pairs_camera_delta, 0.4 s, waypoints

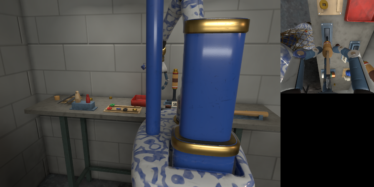R 107 -38 1080, 1 95 30, 65 -23 72, 31, tips 0 -24 146, 21 12 147, -20 11 147. Base. Camera 431, -1 -96 -28

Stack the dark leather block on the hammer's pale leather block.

position x=+0 y=-24 z=-7 rotation rx=-0.2 ry=+0.3 rz=+0.0 grip=+16 thumb thumb_x=+0 thumb_y=-7 thumb_z=+0 index index_x=+6 index_y=+4 index_z=+0 middle middle_x=-7 middle_y=+5 middle_z=+0
